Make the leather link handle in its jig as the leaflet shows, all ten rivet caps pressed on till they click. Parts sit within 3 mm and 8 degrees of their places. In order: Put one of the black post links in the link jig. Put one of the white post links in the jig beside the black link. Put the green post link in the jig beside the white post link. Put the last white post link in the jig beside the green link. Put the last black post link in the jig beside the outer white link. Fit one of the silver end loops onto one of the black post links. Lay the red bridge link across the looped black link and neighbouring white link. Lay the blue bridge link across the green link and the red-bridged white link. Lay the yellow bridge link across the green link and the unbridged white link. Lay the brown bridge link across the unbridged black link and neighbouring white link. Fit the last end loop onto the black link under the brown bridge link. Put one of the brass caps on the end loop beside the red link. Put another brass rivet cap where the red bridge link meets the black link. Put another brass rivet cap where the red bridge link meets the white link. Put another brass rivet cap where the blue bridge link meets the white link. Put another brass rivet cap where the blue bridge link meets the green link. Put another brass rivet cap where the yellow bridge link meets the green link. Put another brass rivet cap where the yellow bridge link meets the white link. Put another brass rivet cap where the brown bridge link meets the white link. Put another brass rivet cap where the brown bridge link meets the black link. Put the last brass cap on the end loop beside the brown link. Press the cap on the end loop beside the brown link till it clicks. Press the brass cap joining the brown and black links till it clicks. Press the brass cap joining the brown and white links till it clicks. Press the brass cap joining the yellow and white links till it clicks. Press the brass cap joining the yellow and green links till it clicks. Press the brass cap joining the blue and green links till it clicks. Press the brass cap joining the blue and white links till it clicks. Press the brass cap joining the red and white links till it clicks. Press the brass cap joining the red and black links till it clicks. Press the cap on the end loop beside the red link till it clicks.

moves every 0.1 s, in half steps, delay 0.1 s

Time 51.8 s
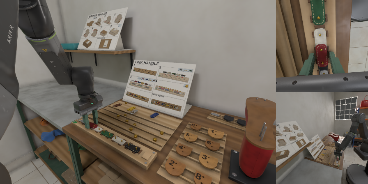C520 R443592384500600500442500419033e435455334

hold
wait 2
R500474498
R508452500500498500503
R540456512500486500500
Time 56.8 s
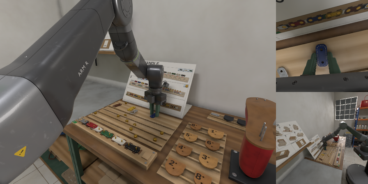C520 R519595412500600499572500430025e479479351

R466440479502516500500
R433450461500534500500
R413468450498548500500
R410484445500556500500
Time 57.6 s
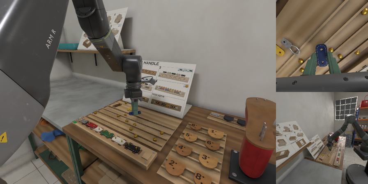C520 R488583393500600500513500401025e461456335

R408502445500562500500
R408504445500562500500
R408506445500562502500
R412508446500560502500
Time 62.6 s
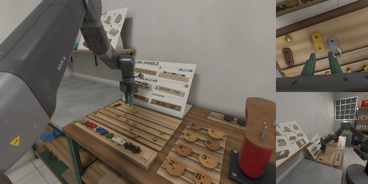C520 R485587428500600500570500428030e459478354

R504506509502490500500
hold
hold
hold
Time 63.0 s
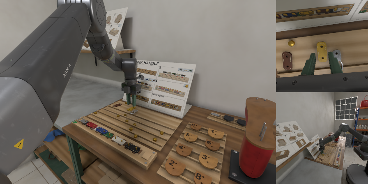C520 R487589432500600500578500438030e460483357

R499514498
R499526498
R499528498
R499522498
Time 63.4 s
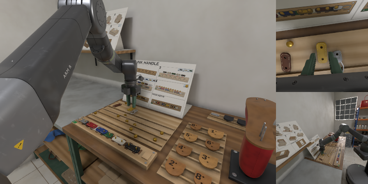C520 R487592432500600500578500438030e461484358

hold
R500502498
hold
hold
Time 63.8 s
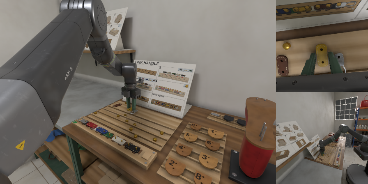C520 R487596432500600500578500438030e461486359

R500498500500500500487
hold
hold
hold
hold
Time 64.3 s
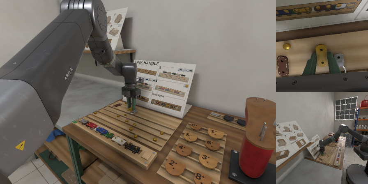C520 R487596432500600500578500438025e461486359

hold
R499474498
R498450491500502498500
R491440461500518498500
R482450428500536500500
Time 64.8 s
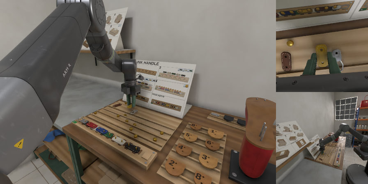C520 R486589431500600500577500436025e460482357

R477468408500550502500
R474484403500560502500
R474494401498564500500
R475494399498566500500
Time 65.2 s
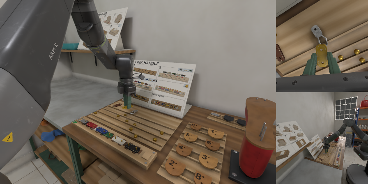C520 R481583409500600500542500409025e457463343

R475496399500566500500
R475498399500566500500
R475502399500566500500
R474504401500566502500
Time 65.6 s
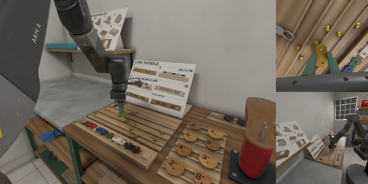C520 R477583390500600501500501400025e455455335

R474506401500566502500
R476508404500564500500
R480516419500554500500
R485522441500542500500
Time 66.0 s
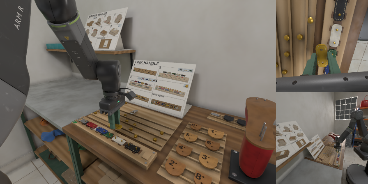C520 R472585370500600501454501411025e453448326

R491518469500524500500
R497506489
hold
hold
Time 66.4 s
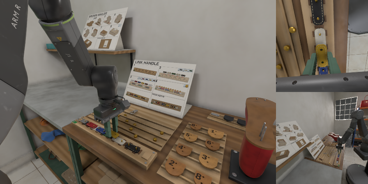C520 R471588364500600501441501419025e452447325

hold
R500504500
R500508500498500500500
R500516498
R499520498
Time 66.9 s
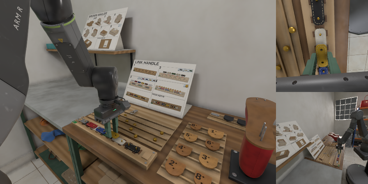C520 R471589364500600500441500419025e452448326

R499514498
hold
R500500498
hold
R500500498500500500510
R500500498500500500508
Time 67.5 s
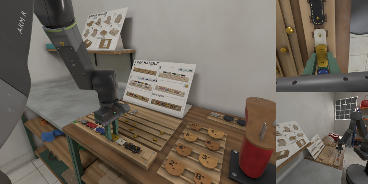C520 R471592364500600500441500419025e452450328

hold
hold
hold
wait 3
R500474500
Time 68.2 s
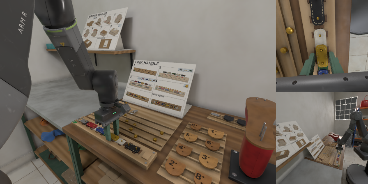C520 R471592364500600500441500419033e452450328

R499452506502498500503
R497456538502488500500
R494478577500474500500
R493490599498462500500
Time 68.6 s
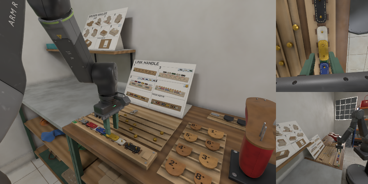C520 R470584370500600501447501415033e451448326

R493492599500454500500
R493492597500452500500
R493494597500452500500
R493496599502450500500
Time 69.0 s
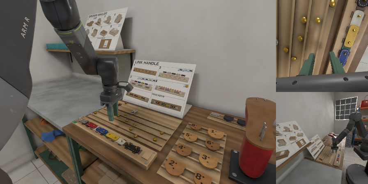C520 R468583391500600500477500403036e450455335

R493498599502450500500
R493498597500452500500
R493500597500452500500
R493504597502452500500
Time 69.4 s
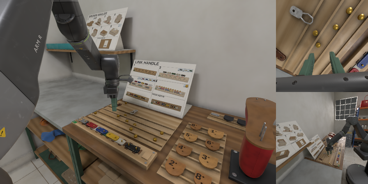C520 R467583410500600500510499400036e449463343

R493506599502452500500
R493510597500452500500
R493518591500452500500
R494526575502460500500
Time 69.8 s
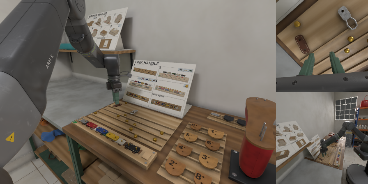C520 R465584432500600499544499410036e448477355

R495528554502468500500
R497518528502482500500
R500506508
hold
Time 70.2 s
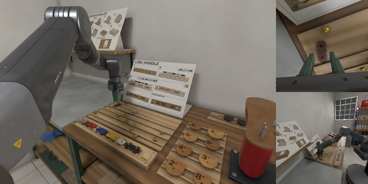C520 R463590444500600500564500423036e447490362

hold
R500512498
R501526496
R501528496
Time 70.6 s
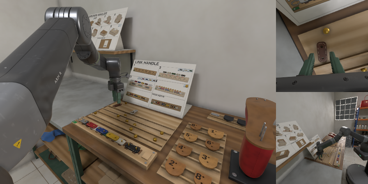C520 R464591444500600500564500423036e448491362

R500520498
R500510498
hold
hold
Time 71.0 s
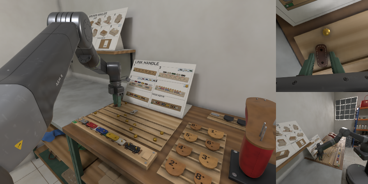C520 R464596444500600500564500423036e448493363

R499498498500500500481
hold
R500498498
hold
hold
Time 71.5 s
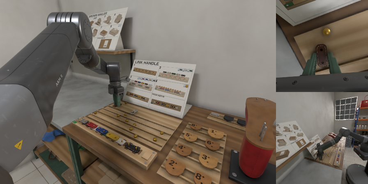C520 R464596444500600500564500423025e448493363

hold
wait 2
R500474498
R502450492500502500500
R507440461500512500500
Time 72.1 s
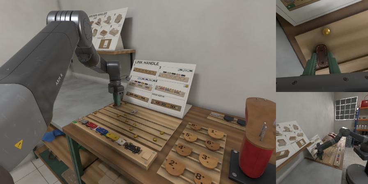C520 R464592444500600500564500423025e448492363

R515450428500524500500
R521466406500534500500
R522482400500538500500
R522490398500542500500
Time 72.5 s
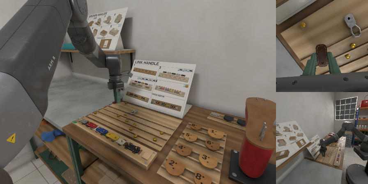C520 R467584429500600500548500412025e449476354

R522492398498544500500
R520494398498544500500
R520496400500542500500
R522496398500542500500
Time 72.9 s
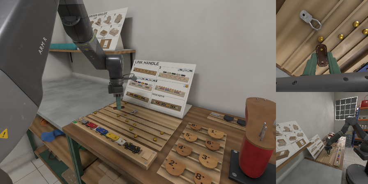C520 R473582405500600500514500401025e452460340

R522498398500542502500
R520502398500542502500
R520504398498542500500
R520504400498542500500
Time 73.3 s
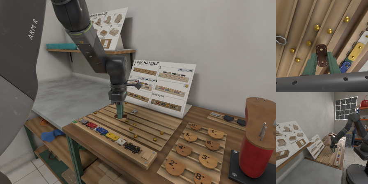C520 R478583383499600500482500402025e455451330

R522504400500544500500
R522506398500544500500
R521508402498542500500
R515518419498534500500
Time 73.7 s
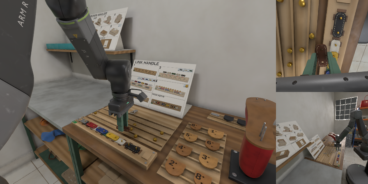C520 R482584364499600500455500411025e458447323

R512524441500526500500
R506518466500516500500
hold
hold
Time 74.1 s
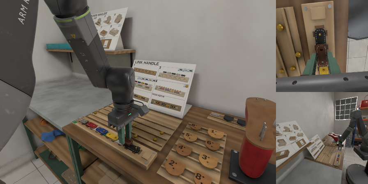C520 R485588354499600500441500419025e461446321

hold
hold
R500502500
R500508500
R500516500499500498500
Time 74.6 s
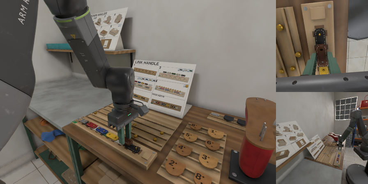C520 R484588354499600500441500419025e461446322

R499520498
R499514498
hold
hold
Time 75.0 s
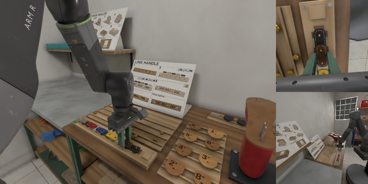C520 R484592354500600499441500419025e461448325

R500500498502500500510
R500500498502500500508
hold
hold
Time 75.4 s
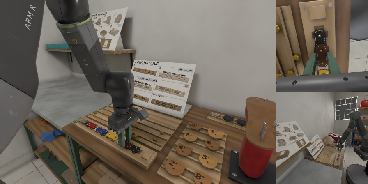C520 R485592354500600500441500419026e461448325

R498500500
hold
hold
hold
R500474498
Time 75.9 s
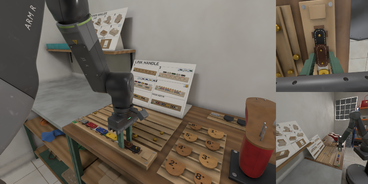C520 R484592354500600500441500419033e461448325

R501452506500496500497
R505456538498480501500
R510478577498462501500
R513490598497446503500
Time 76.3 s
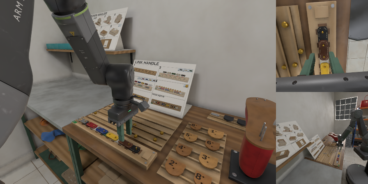C520 R485584360500600499449499414033e460446322

R515492600497434505500
R515494600497430505500
R513496598499428506500
R513498598498428508500
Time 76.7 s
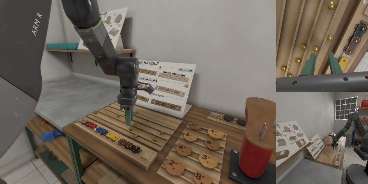C520 R488583382497600496495495400030e462454333

R513498598498430508500
R513502600500430508500
R513504598500428508500
R514510596502428509500
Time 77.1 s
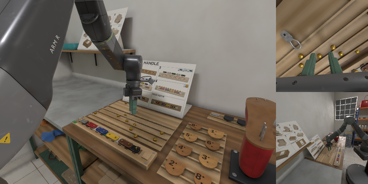C520 R491583403494599492547495412030e464467345

R512514594502432509500
R510524577502442509500
R507528555502454507500
R504520528501474504500
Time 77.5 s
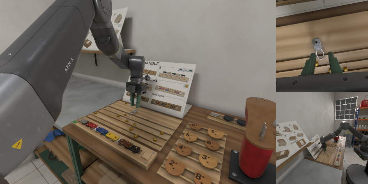C520 R493588422492599489582500442030e466482356

R500506508
hold
hold
R499512496
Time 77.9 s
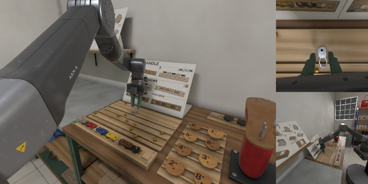C520 R493589424492599488586501448030e467484357

R497524495
R497528495
R497520495
R499510496
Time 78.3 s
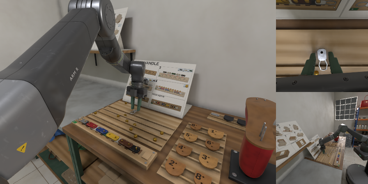C520 R493594424492599488586501448030e467486358

hold
hold
R500498500502498500483
hold
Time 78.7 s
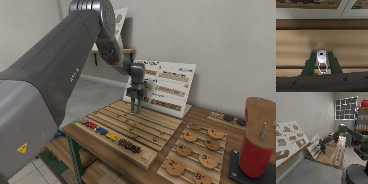C520 R493595423492599489586501449030e467486358

R499498498500500500500
R499498498
hold
hold
R502472500
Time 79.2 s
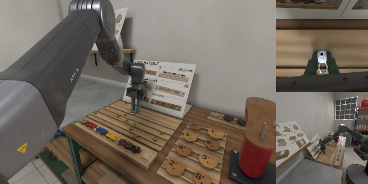C520 R493595423492599489586501449021e467486358

R505448497500498500500
R504442466502486500500
R501456428504472501500
R500470407506458501500
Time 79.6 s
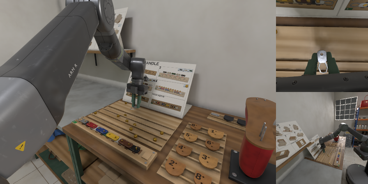C520 R493587421492599489588502452021e467480355

R501484402508450502500
R502492400508446502500
R502494400506444501500
R502494400506444499500
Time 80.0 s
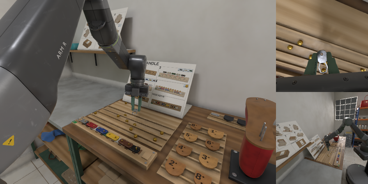C520 R494583398494600493599505491021e466461339

R502496400506446499500
R502498400504446499500
R501502402504446499500
R501504402504446499500
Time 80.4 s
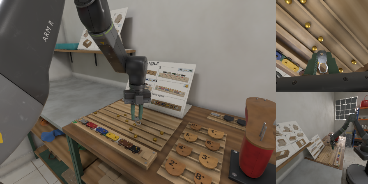C520 R495583380497600495596505526021e466453331

R502504400504446499500
R502504400504444499500
R501508403504446499500
R501518420503454497500
